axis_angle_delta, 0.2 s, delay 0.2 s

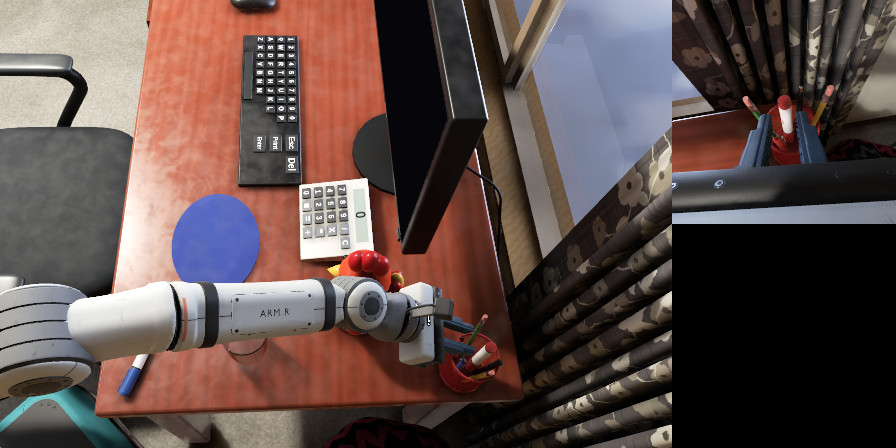R 769 -509 910, 52 -63 -58, -77 -63 -1, 23. Camera 422 -492 1752, 38 27 -89, 67 -74 6

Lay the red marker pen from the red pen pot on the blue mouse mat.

position: 1.9 -2.4 -2.1; rotation: -0.76 -0.52 0.40 0.3
